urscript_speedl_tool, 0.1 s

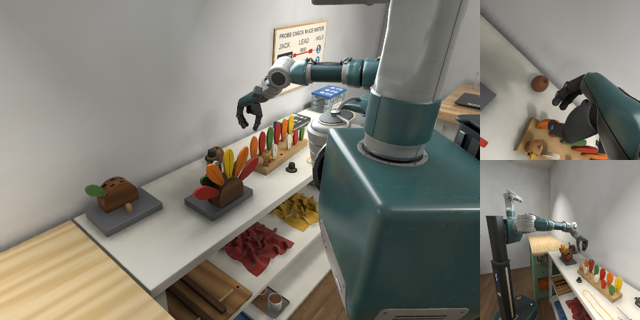R 35 431 1026, 3 99 12, -80 -4 59, 24, tips 15 27 124, 24 66 125, 7 67 126, -10 40 66, -21 39 59. Base. Camera 619, 0 48 88, 100 0 0

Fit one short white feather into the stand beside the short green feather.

speedl(in_tool([-0.212, -0.093, 0.131, -0.01, 0.26, -0.02]), a=5)
rq_move(191)
set_thumb([0.000, 0.000, 0.000])
set_index([0.000, 0.000, 0.000])
set_middle([0.000, 0.000, 0.000])
set_ring([0.000, 0.000, 0.000])
set_little([0.000, 0.000, 0.000])
set_base([0.000, 0.000, 0.00])
